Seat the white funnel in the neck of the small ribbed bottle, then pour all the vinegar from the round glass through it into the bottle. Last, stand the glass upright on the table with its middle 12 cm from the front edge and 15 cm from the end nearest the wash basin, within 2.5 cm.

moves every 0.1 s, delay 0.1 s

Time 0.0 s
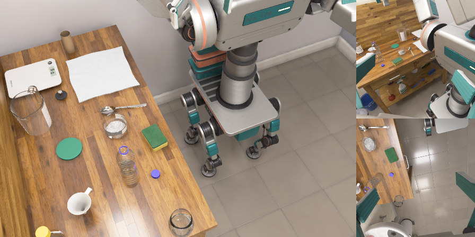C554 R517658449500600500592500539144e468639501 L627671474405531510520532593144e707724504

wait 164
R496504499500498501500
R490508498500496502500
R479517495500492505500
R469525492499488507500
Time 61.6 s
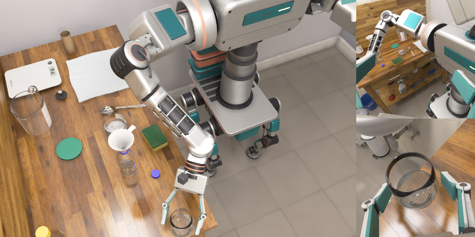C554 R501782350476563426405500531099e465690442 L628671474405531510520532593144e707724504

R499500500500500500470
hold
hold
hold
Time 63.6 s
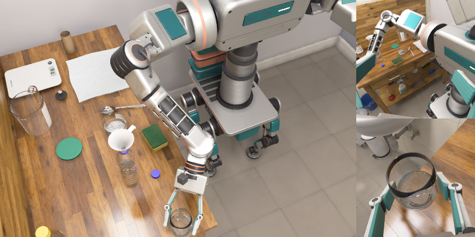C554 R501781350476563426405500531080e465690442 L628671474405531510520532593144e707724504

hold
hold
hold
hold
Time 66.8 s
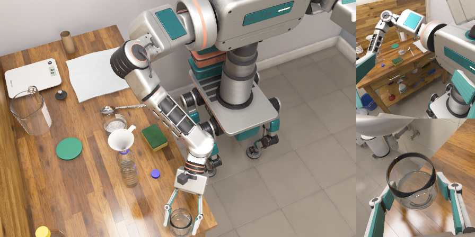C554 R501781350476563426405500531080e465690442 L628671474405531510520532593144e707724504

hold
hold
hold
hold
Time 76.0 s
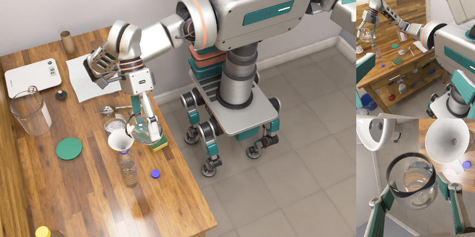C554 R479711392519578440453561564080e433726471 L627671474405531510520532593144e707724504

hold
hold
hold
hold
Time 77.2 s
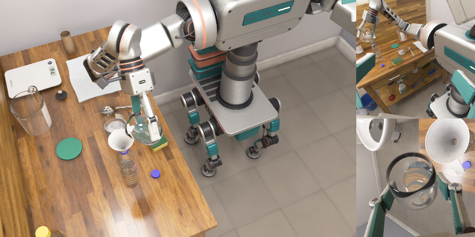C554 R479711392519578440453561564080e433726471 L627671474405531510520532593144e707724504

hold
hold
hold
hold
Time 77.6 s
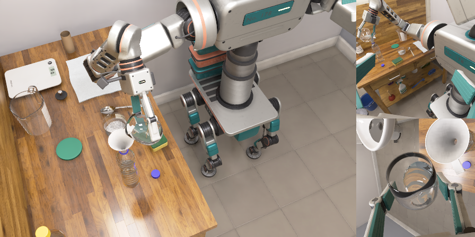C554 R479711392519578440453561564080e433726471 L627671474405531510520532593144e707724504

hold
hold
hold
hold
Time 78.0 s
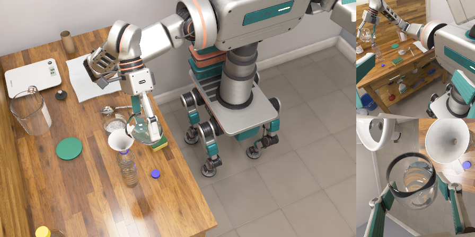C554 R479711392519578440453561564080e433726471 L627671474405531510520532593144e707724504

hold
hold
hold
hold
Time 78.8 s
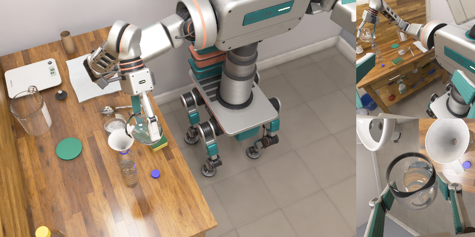C554 R479711392519578440453561564080e433726471 L627671474405531510520532593144e707724504

hold
hold
hold
hold
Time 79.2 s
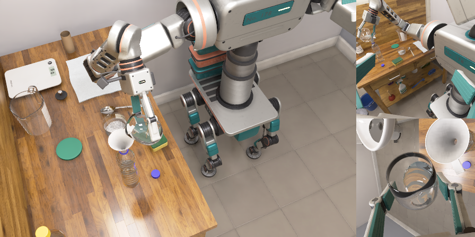C554 R479711392519578440453561564080e433726471 L627671474405531510520532593144e707724504

hold
hold
hold
hold
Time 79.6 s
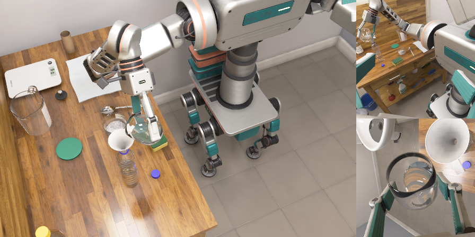C554 R479711392519578440453561564080e433726471 L627671474405531510520532593144e707724504

hold
hold
hold
hold
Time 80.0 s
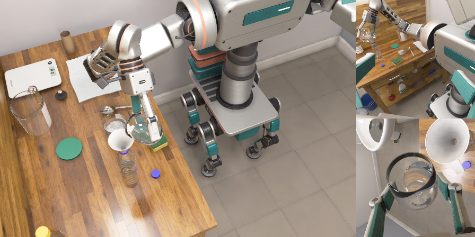C554 R479711392519578440453561564080e433726471 L627671474405531510520532593144e707724504

hold
hold
hold
hold
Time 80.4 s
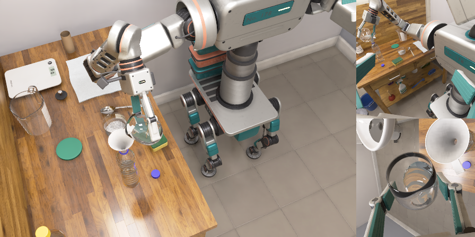C554 R479711392519578440453561564080e433726471 L627671474405531510520532593144e707724504

hold
hold
hold
hold
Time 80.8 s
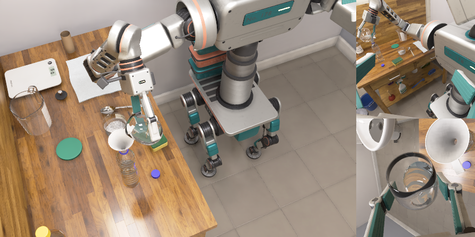C554 R479711392519578440453561564080e433726471 L627671474405531510520532593144e707724504

hold
hold
hold
hold
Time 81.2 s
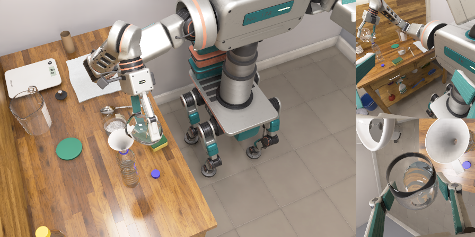C554 R479711392519578440453561564080e433726471 L627671474405531510520532593144e707724504

hold
hold
hold
hold
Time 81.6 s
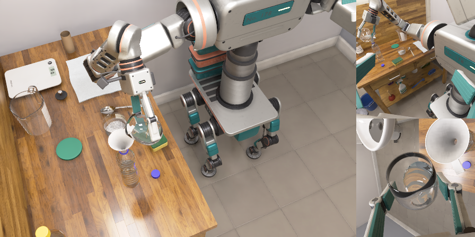C554 R479711392519578440453561564080e433726471 L627671474405531510520532593144e707724504

hold
hold
hold
hold
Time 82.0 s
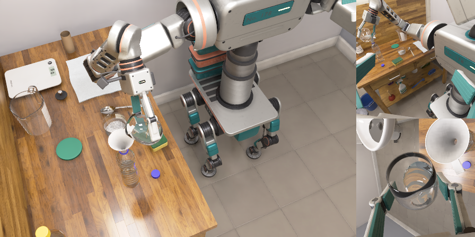C554 R479711392519578440453561564080e433726471 L627671474405531510520532593144e707724504

hold
hold
hold
hold
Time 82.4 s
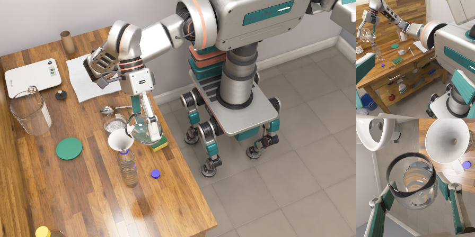C554 R479711392519578440453561564080e433726471 L627671474405531510520532593144e707724504

R499500501501499497500
R499500501501499494500
R498501502502499489500e501513501
R498502502503499486500
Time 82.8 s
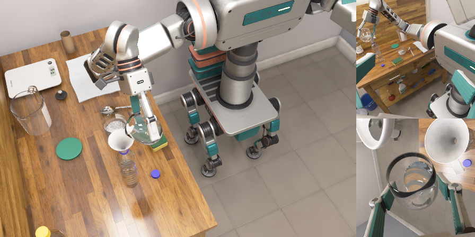C554 R478711393524577441456563564080e434729471 L627671474405531510520532593144e707724504

R497501503504499484500
R497499502504498484500
R497499502504498485500
R497498502503498486500e502511501
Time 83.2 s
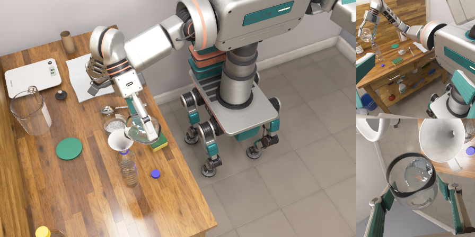C554 R477711393537574445465567566080e434733471 L627671474405531510520532593144e707724504

R497498502503499488500
R497498502503499490500
R498498501503499491500
R498498501502499492500
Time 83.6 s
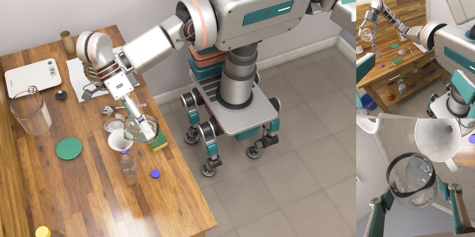C554 R477711394549570448474568568080e435737471 L627671474405531510520532593144e707724504

R498498501502499493500
R498498501502499493500
R499498501502499493500
R499498501502499492500
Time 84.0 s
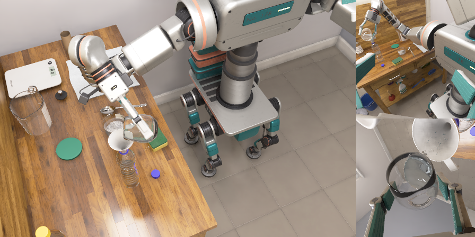C554 R476710394555567450479569569080e436738470 L627671474405531510520532593144e707724504

R498498501502499492500
R498497501503499492500
R498497501503498493500
R498498501503498493500
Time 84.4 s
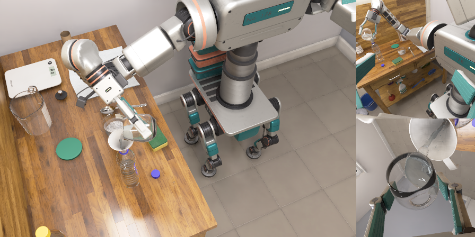C554 R475709394562563453484569571080e437740470 L627671474405531510520532593144e707724504

R498498501502498492500
R497498501502499492500
R497497500503499491500
R497497501503498491500
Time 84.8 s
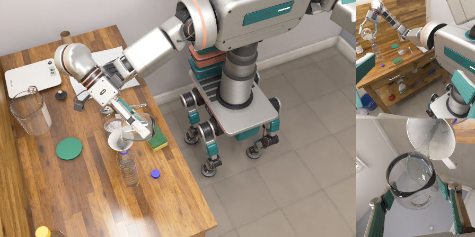C554 R475709395568558456489568573080e438741469 L627671474405531510520532593144e707724504

R497496501504498491500
R497496501504498491500
R496496500504498490500
R496496500504498489500
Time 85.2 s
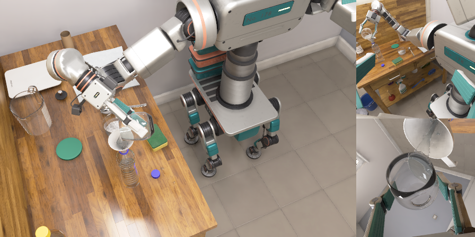C554 R473708395575552460494566575080e438742469 L627671474405531510520532593144e707724504

R495496500505497488500
R495495500505497487500
R494495500505496487500
R494494501505496486500
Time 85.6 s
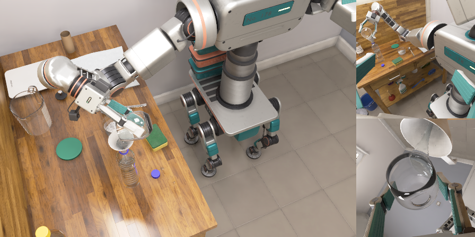C554 R472706395583543465501562579080e439743467 L627671474405531510520532593144e707724504

R493495500506496486500
R493495500506497487500
R494495500505497488500
R495496500504497490500
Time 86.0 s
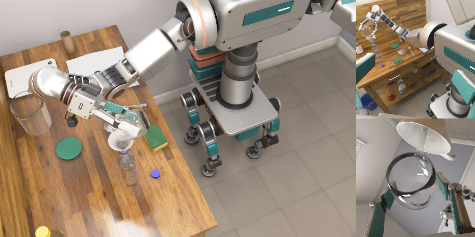C554 R470705395590532471507556582080e440743466 L627671474405531510520532593144e707724504

R497497500503498493500
R498499500502499496500
hold
hold
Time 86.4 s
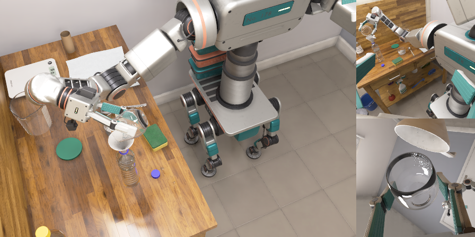C554 R469704395593527474509554584080e441743466 L627671474405531510520532593144e707724504

hold
hold
hold
hold
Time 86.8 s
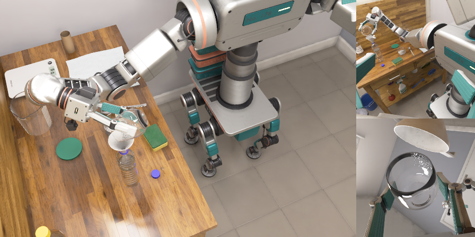C554 R469704395593527474509554584080e441743466 L627671474405531510520532593144e707724504

hold
hold
hold
hold
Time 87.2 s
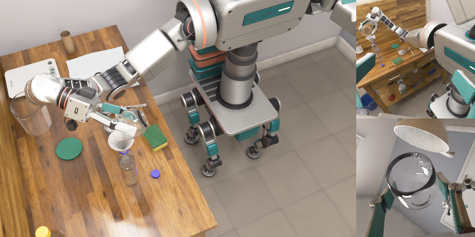C554 R469704395593527474509554584080e441743466 L627671474405531510520532593144e707724504

hold
hold
hold
hold
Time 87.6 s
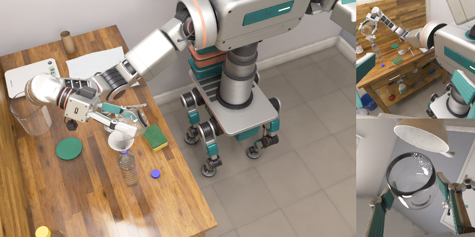C554 R469704395593527474509554584080e441743466 L627671474405531510520532593144e707724504

hold
hold
hold
hold
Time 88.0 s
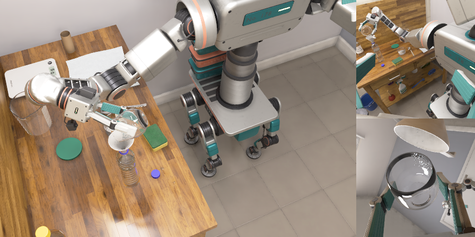C554 R469704395593527474509554584080e441743466 L627671474405531510520532593144e707724504

hold
hold
hold
hold
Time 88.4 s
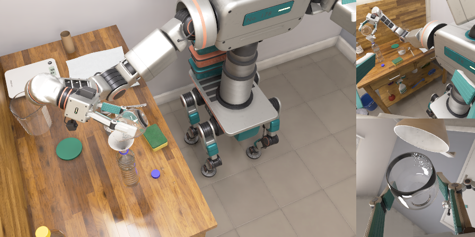C554 R469704395593527474509554584080e441743466 L627671474405531510520532593144e707724504

hold
hold
hold
hold
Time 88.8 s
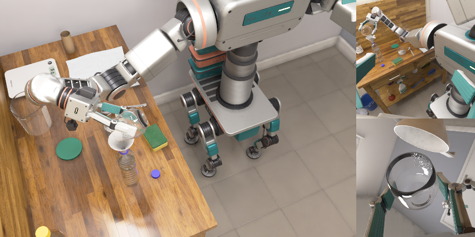C554 R469704395593527474509554584080e441743466 L627671474405531510520532593144e707724504

hold
hold
hold
hold
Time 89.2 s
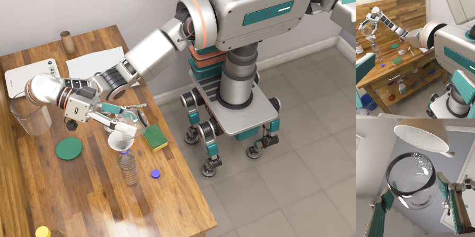C554 R469704395593527474509554584080e441743466 L627671474405531510520532593144e707724504

hold
hold
hold
hold
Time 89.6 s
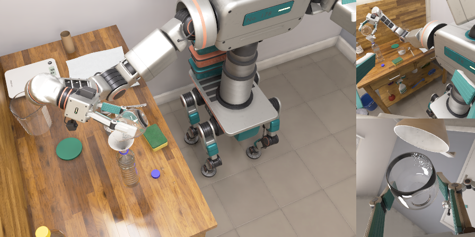C554 R469704395593527474509554584080e441743466 L627671474405531510520532593144e707724504

hold
hold
hold
hold
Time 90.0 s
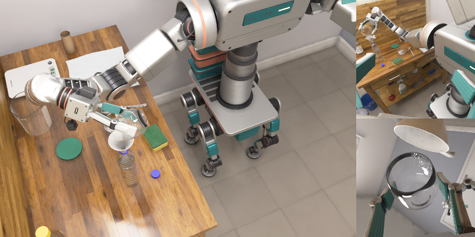C554 R469704395593527474509554584080e441743466 L627671474405531510520532593144e707724504

hold
hold
hold
hold
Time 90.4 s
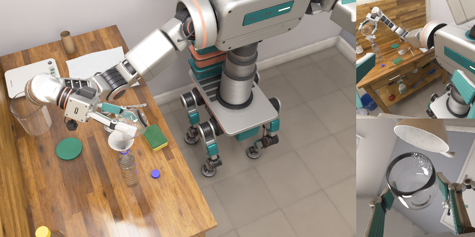C554 R469704395593527474509554584080e441743466 L627671474405531510520532593144e707724504

hold
hold
hold
hold
